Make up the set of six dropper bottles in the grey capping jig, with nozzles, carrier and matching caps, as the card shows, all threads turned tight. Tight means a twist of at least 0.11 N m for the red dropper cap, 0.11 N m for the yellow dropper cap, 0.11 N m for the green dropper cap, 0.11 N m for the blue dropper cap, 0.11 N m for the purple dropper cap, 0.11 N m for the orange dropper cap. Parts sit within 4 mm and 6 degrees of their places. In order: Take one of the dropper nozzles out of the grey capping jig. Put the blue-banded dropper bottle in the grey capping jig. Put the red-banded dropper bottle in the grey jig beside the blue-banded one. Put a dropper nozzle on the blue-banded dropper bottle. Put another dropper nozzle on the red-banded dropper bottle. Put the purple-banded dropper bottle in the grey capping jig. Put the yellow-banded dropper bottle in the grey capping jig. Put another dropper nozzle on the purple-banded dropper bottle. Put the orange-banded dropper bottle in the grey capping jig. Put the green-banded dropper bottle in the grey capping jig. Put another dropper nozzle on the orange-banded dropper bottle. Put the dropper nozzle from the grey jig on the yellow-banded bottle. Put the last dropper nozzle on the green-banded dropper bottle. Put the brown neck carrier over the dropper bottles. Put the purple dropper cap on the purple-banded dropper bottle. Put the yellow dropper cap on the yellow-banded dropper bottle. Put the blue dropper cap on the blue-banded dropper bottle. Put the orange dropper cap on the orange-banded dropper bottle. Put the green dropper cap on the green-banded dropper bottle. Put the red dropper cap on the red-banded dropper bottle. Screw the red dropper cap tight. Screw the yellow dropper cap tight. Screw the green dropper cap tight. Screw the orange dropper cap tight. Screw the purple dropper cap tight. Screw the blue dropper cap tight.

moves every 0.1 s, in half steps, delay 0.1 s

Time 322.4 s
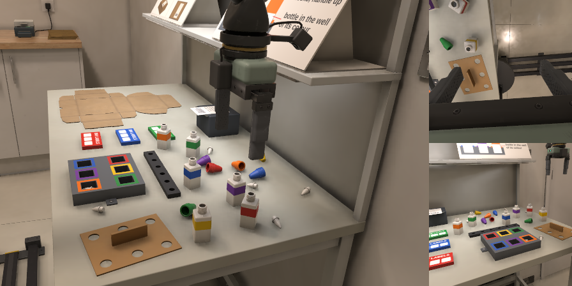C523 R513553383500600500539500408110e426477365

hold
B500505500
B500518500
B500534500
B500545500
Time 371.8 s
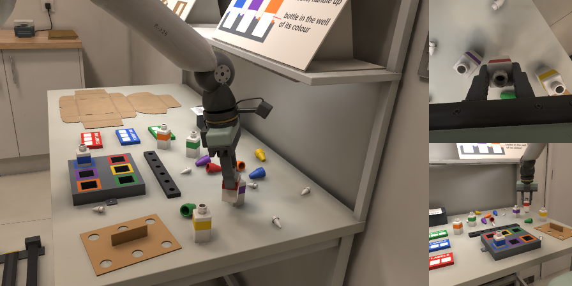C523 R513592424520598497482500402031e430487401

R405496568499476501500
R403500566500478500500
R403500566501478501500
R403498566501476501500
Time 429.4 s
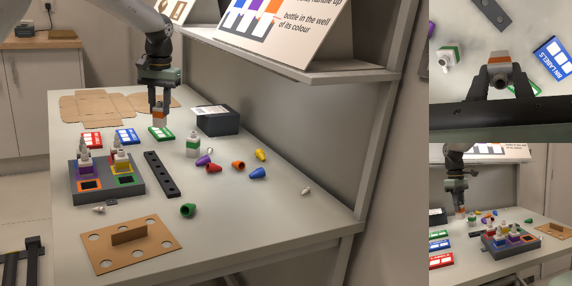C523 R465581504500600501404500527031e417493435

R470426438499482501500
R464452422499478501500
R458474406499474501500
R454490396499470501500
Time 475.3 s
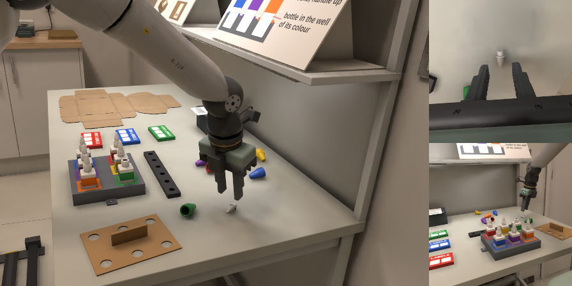C523 R515601426513598517580500440032e442495376

R500502500
hold
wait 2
R500512500500506500500
R499526501500512500500
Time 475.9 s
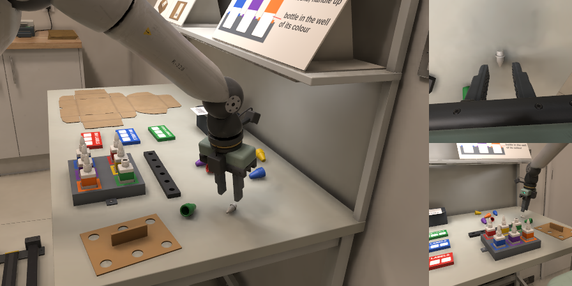C523 R515602426513598517579500439032e442495377

R500540503500510500500
R500544503500508500497
R500534503500504500496
R501520501500502500497
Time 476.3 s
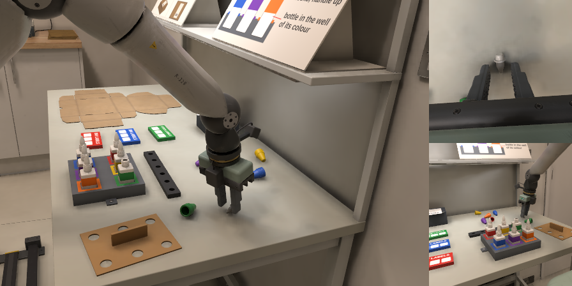C523 R515611426514598516575500434028e445498379

hold
R500502500500500500497
hold
R500500500500500500497
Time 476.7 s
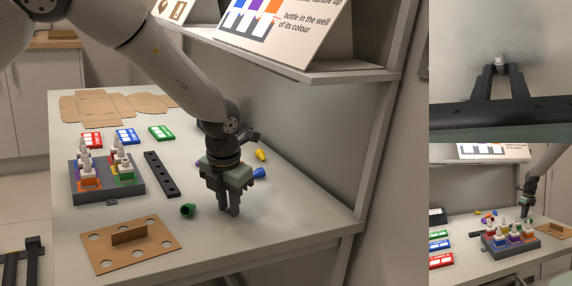C523 R515612426514598516575500433023e446499380

hold
R500500500500500500497
hold
R500500500500500500497
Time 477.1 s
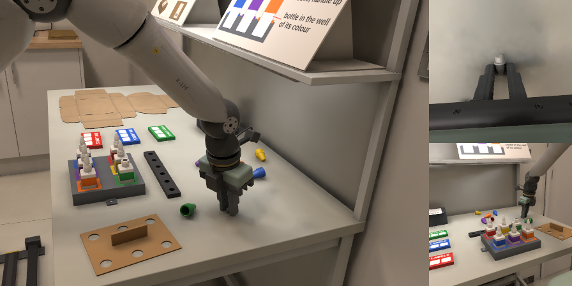C523 R515612426514598516574500433017e446499380

hold
R500500500500500500497
hold
R500500500500500500497
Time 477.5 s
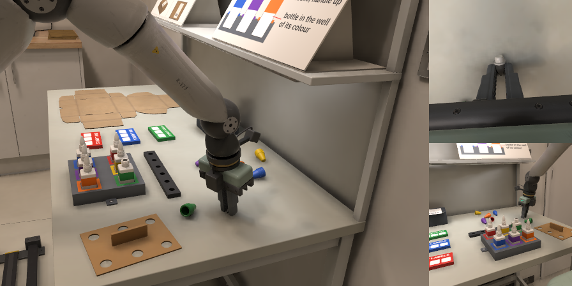C523 R515612426514598516574500433011e446499380

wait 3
R500494500500500500494
R497484500501502501494
R487474504508510506495e490492477
R476468509518520514500e486490464
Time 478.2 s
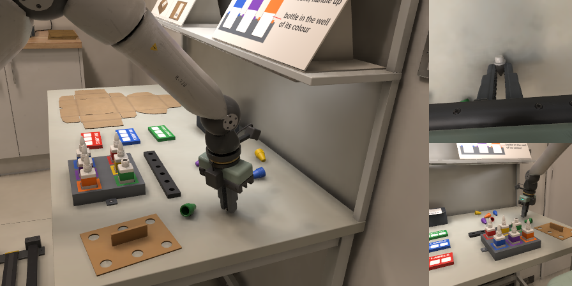C523 R515611426514598516574501433011e446498380

R460466512529534525500
R445468517538544536500
R435470521542550543500
R431470522541554552500
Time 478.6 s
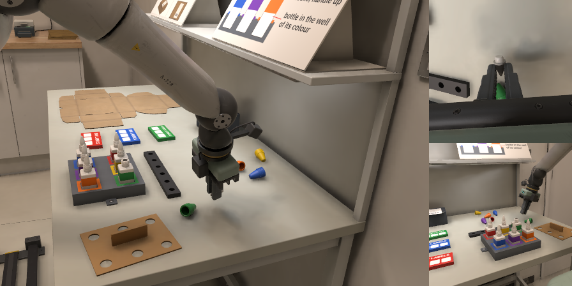C523 R504603430501593537548532418011e442496370

R429470524541552560500
R429472524539550564500
R429470524535546568500
R429470524532540571500e500528443
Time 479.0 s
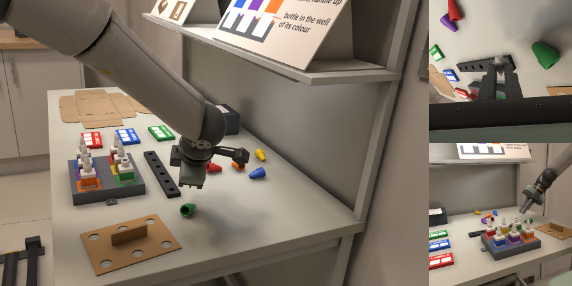C523 R489596435483574566491565425011e439498357

R428470522530536575500
R428470522527532578500
R429470524526524579500
R432470521526518582500
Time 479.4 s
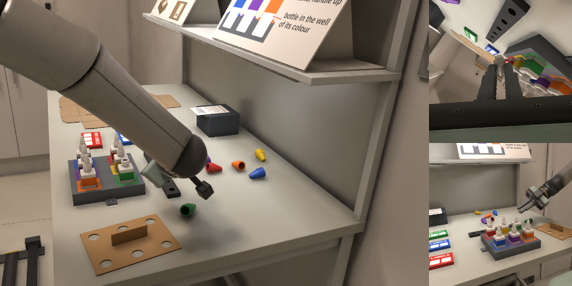C523 R473589440469543585436557448011e440504346

R433472518521514583500
R435476518519508577500
R447484516515502564500
R463494512512500549500e521546484
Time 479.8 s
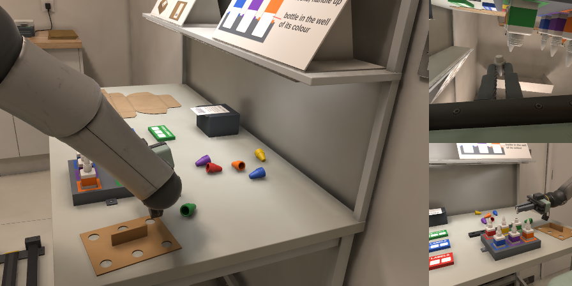C523 R458583444462507592409515461011e443513340

R477502507506498527500e515536487
R489506502502498511500e510520496
R496506501e506506500
Re501502501
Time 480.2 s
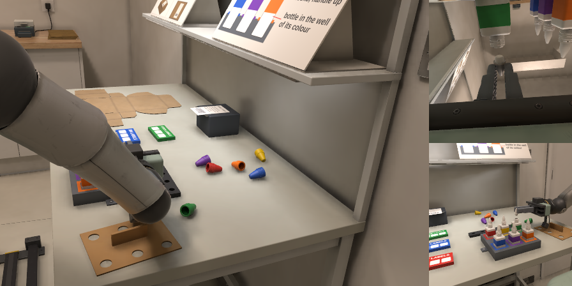C523 R454584446461495592408499461011e447520337

hold
hold
hold
R500502500
R500508500
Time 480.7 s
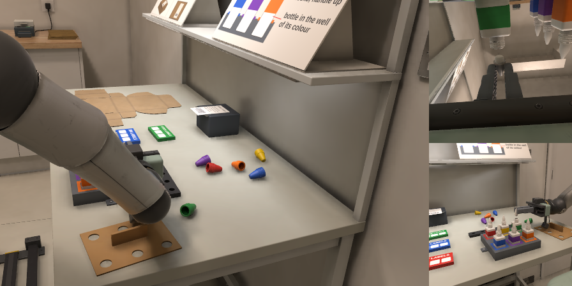C523 R454584446461496592408500461011e447520338

R500512500
R500512500
R500510500
R500510500
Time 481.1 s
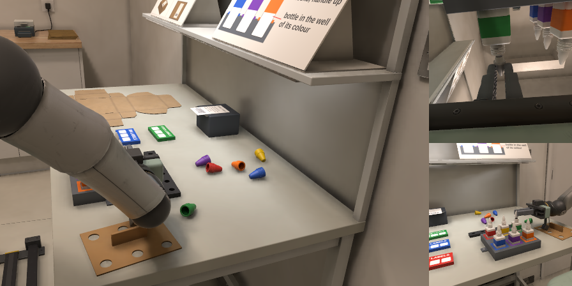C523 R454586446461496592408500461011e448522338

R500510500
R500512500
R500514500
R500518500
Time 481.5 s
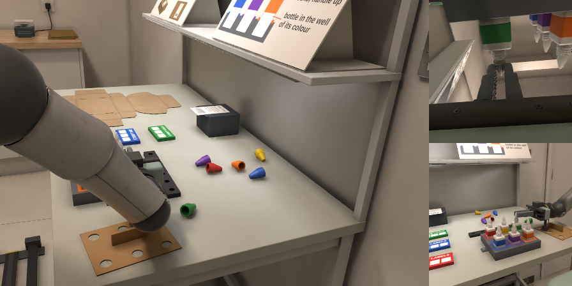C523 R454588446461495592408500461011e449524337

R500518500
R500494500500500500500
hold
R500498500
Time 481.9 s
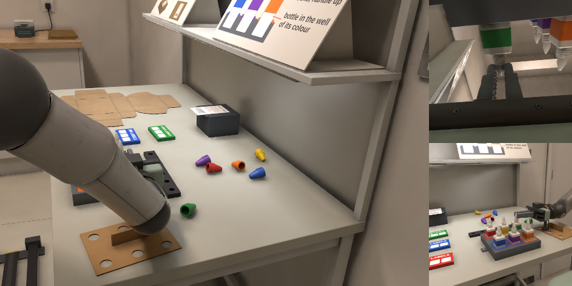C523 R454589446461494592408500461011e449525337

hold
hold
hold
R500500500497500500515
hold
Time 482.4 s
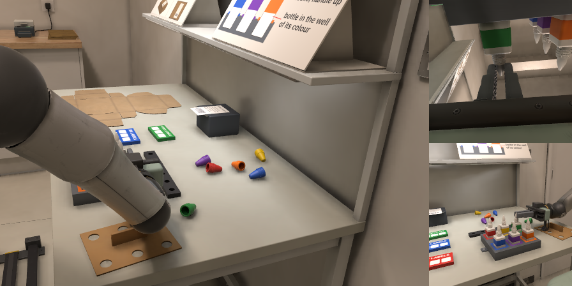C523 R454588446461495592408500461011e449525337

R500500500500500500500
hold
hold
hold
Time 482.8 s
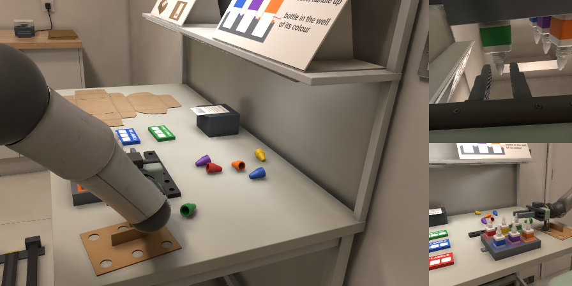C523 R454588446461495592408500461026e449524338

R501490499499500501500
R502482496494500503500
R504482483478500506500
R507486469463502512500
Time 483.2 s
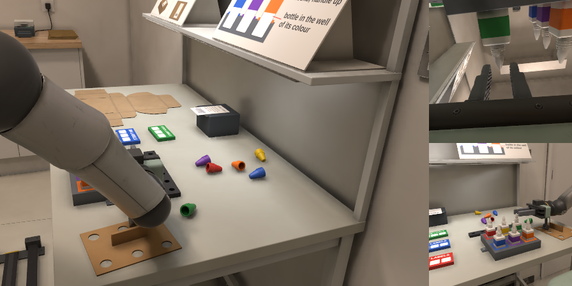C523 R454586445461499592408496461026e448521338

R511496455444506519500
R514510441427510523506
R514518436420518524500
R517522433418526523500
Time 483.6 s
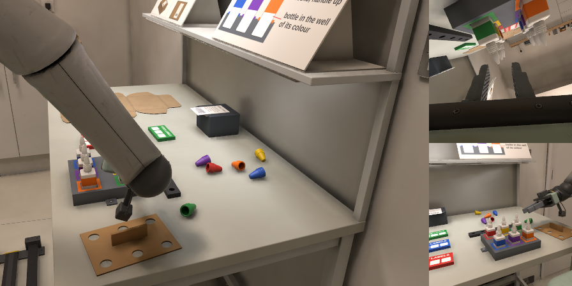C523 R456586435463530588409471472031e434497349

R519522432418532520500
R518522430420538516500
R518522430422544512500
R518522430423550505500
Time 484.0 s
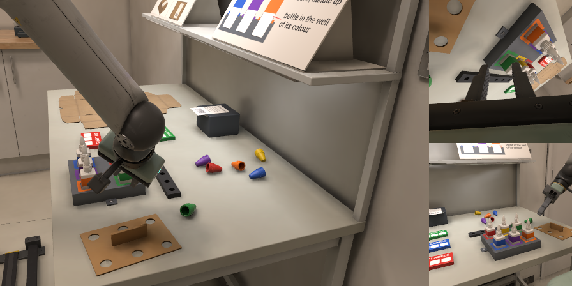C523 R461591418476577558416454527032e418479369

R518522430425552498500
R516522431431552492500
R516524443444548489500
R513526455457538488500
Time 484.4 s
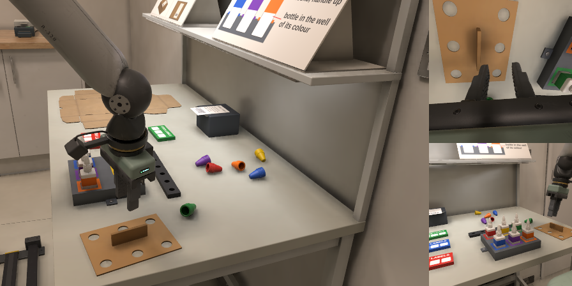C523 R464595403493598517437483575032e407473382

R507526472474522492500
R503520489487510495500
R502510496
hold
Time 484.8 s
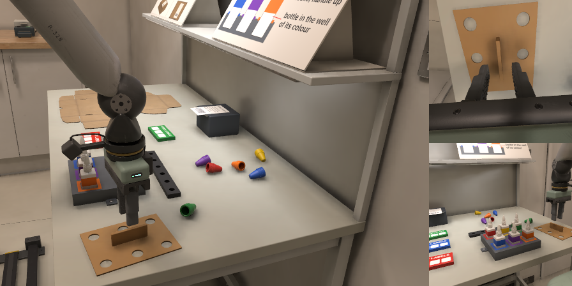C523 R466600398500600501449500586032e407473386

R500502500
hold
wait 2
R500514500
R500528500499500501500e524508494
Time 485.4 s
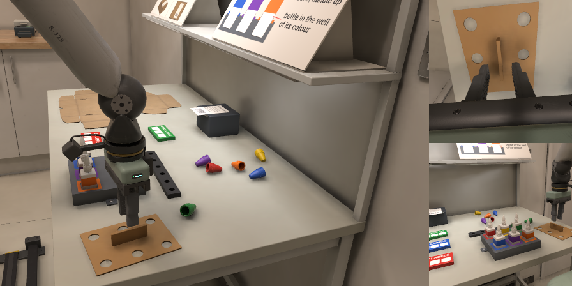C523 R466600398500600500449500586032e407473386

R500540500
R500544500
R500534500
R501520499499500499468e515506513
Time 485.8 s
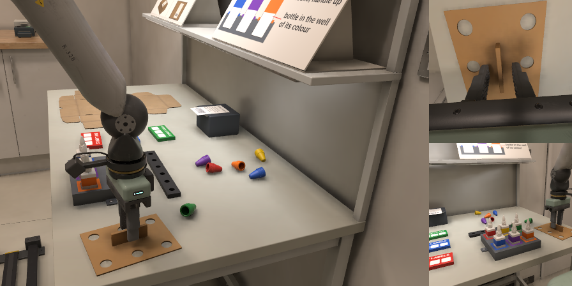C523 R466609398499600500449500586032e415476385

R500508500
hold
hold
hold
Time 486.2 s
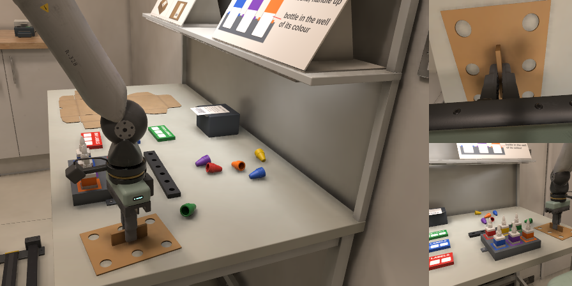C523 R466611397500600499449501586005e417477387

hold
R500492500
R499480501500498500500
R495458507500494500500
R494436514500490500500
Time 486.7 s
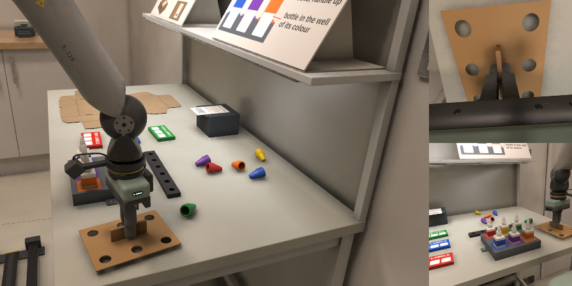C523 R466608398500600499448501585005e415476387

R489416526500482500500
R484404536501474501500
R476410548501464501500
R469426564500454500500
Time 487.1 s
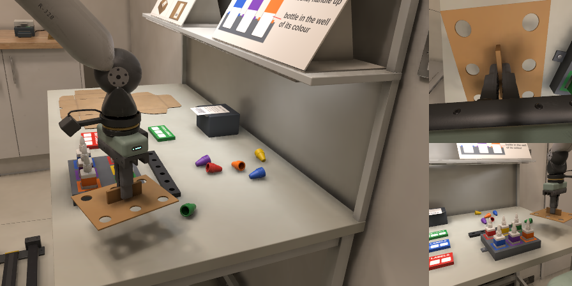C523 R463588404500600500434500575005e399471388

R462454583499442501500
R454476595499432501500
R451492604501424501500
R448498609501422501500
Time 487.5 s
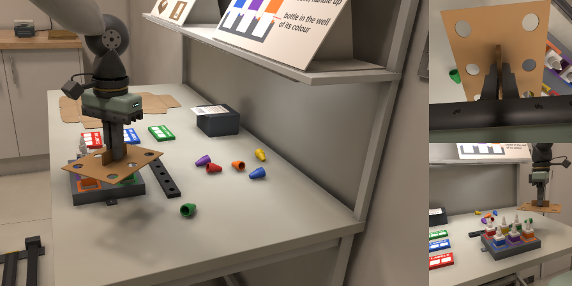C523 R454579423501600499407501536005e388469390

R448502609501422501500
R451502604501424501500
R458508584500438500500
R469512564500454500500
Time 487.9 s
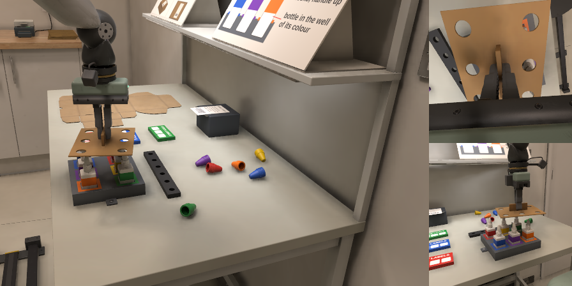C523 R442579447501600499402500478005e389469393

R483512537501474501500
R494510517501488501500
R498506507
hold
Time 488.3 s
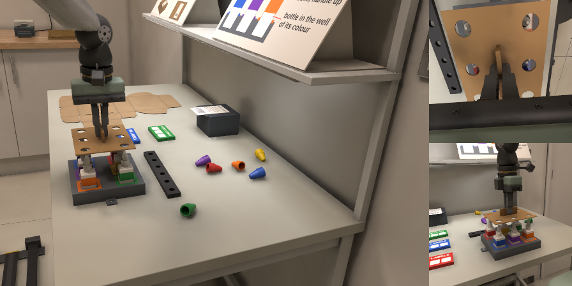C523 R439582454500600499408500461005e393470396

hold
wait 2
R500504497
R500508500
R500510500
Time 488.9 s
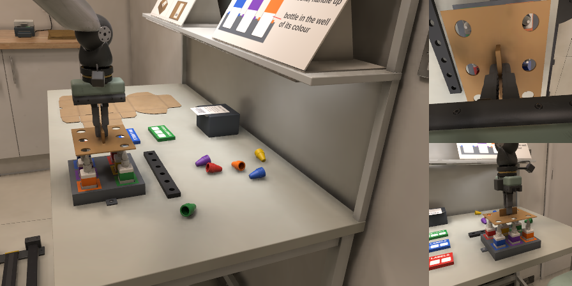C523 R439582454500600499408500461005e394471397

R500510500
R500512500501500499500
R500512500
R500510500
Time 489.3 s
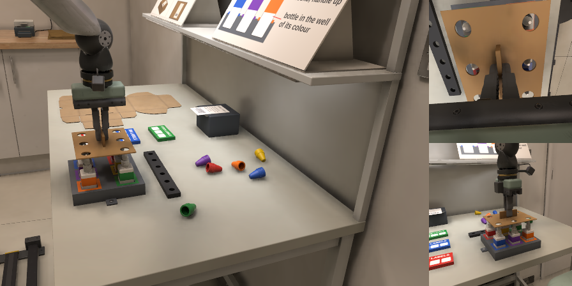C523 R439584454500600499408500461005e395471397

R500510500
R499512501
R499510501
R500510500
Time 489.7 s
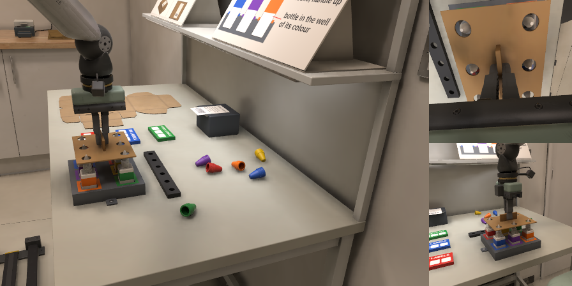C523 R439587454501600500408501461005e397471398

R500512500
R500512500
R500510500
R500510500
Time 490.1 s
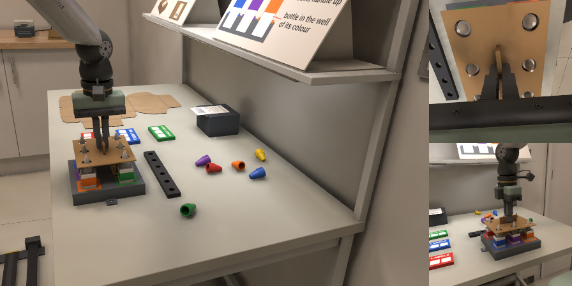C523 R439590454501600500408501461005e398472399

R500512500
R500512500
R500510500
R500510500
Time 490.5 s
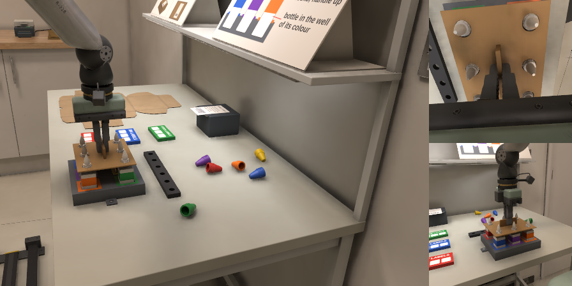C523 R439592454501600500408501461005e400472400

R500510500
R501508499e511502498
hold
hold
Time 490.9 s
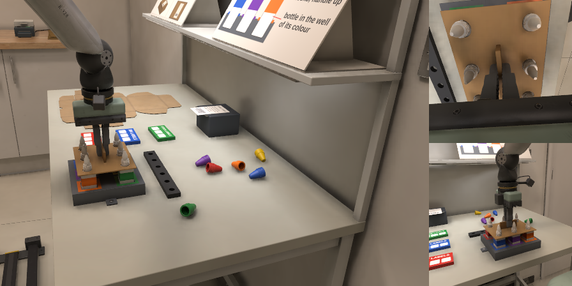C523 R439594454500600500408500461005e402473400

hold
R499502501500500500519
hold
hold
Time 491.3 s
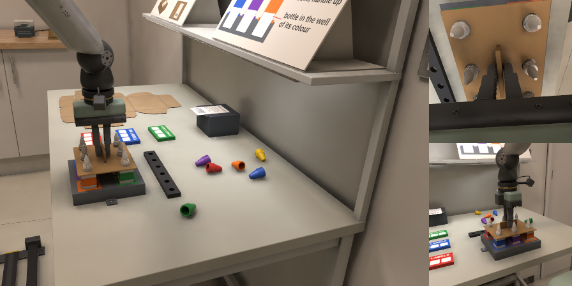C523 R439595454500600500408500461023e403473400

hold
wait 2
R501490499
R503478500499498499500
R508458503500494497500
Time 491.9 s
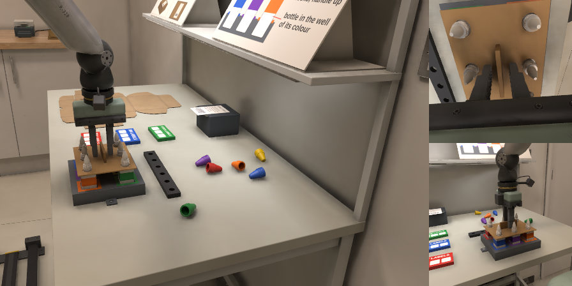C523 R439594454500600500408500461024e402473400

R517442509502486496500
R535440517503472492500
R557448527503456489511
R578466535502442485500
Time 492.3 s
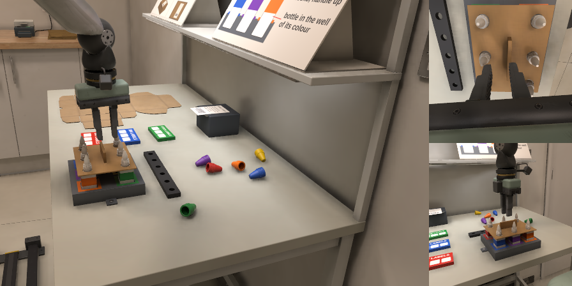C523 R443582456505600501414505450024e396471397

R589484544501430480500
R595496548500424476500
R600500547497424473500
R601500549496424471500e566526510
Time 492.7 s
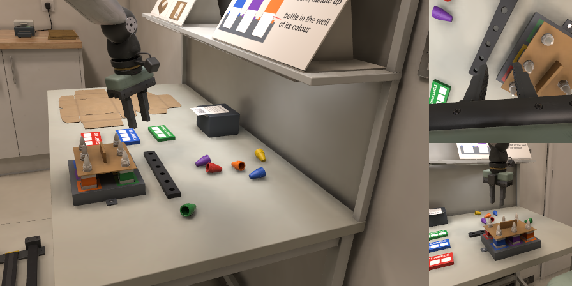C523 R462578466517598508451515414035e405474399

R600502550492424470500e568530509
R593514546489430470500
R583530541489438473500
R569554534490448477500
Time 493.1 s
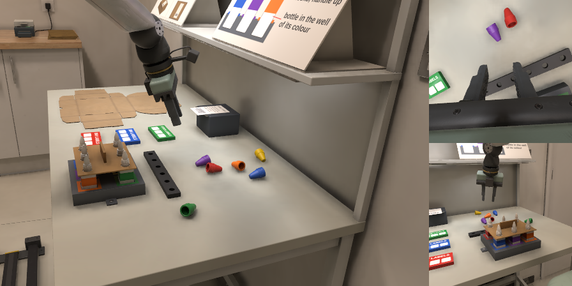C523 R484579476531594515509513401035e420480402

R555574525492460480500
R537578520494472484500
R525572515496482490500
R514552509497492494500
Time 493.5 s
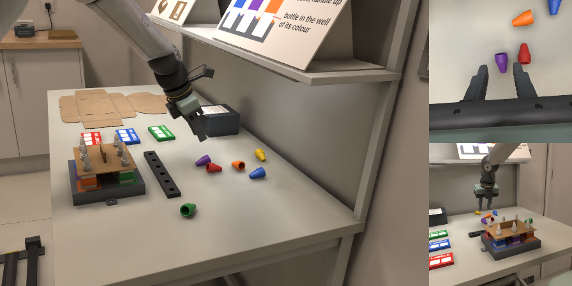C523 R497593482539590520541502409035e432489409

R506532503500496497500
R501512501
hold
hold
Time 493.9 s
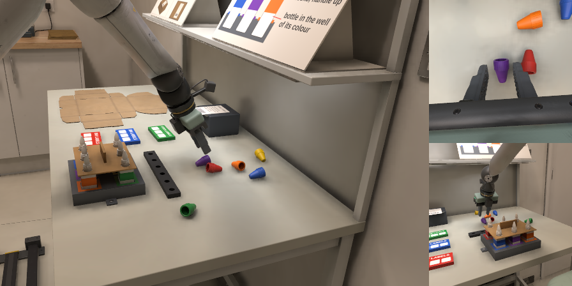C523 R499601483540589521546500411035e435493412

hold
hold
R500514500500502500500
R501528501
R506538503
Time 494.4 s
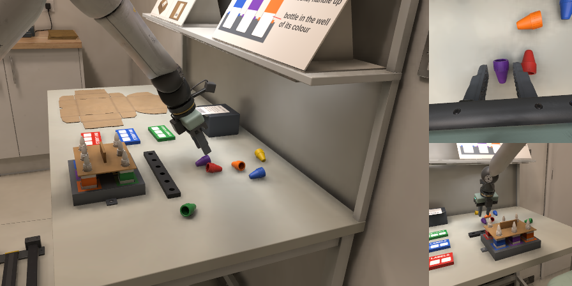C523 R499602483541589521545501411035e435493413

R507542502e516522518
R504534502e512518513
R501520501e507510510
R499508501
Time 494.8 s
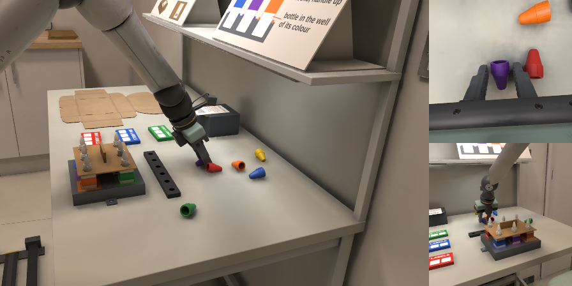C523 R500610484541589521545501411035e437497417

R500502500500502500497
R500500500500502500496
R500500500500500500497
hold
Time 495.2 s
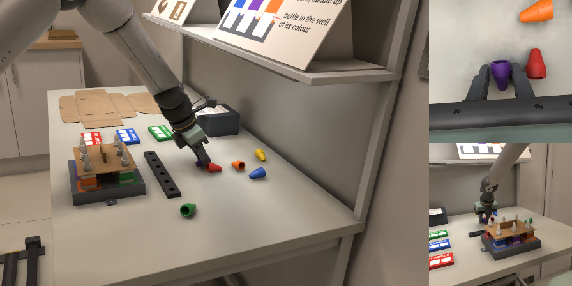C523 R500611484541589521544501410031e438498418

R500500500500500500497
hold
R501500499500500500497
hold
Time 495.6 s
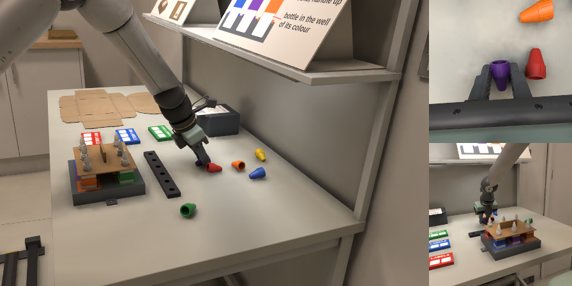C523 R500611484541589521544501410026e438498418

hold
hold
R499492501500500500490
R496482498497498500490
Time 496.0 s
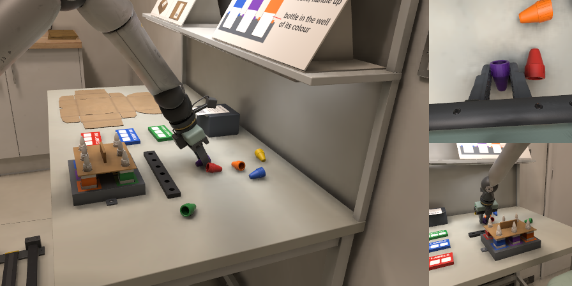C523 R500612484541589521544501410025e438498418

R485466492487494498490
R470450484475488496500
R450436475458478495500
R435428467445472496500
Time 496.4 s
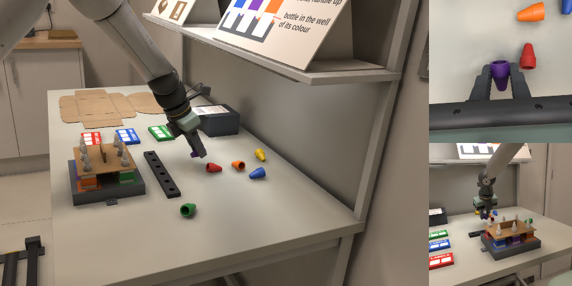C523 R495602481542590511551487415025e434494416

R423426462435468500500
R416426458429466502500
R413436455425464506500
R409448453422464512500
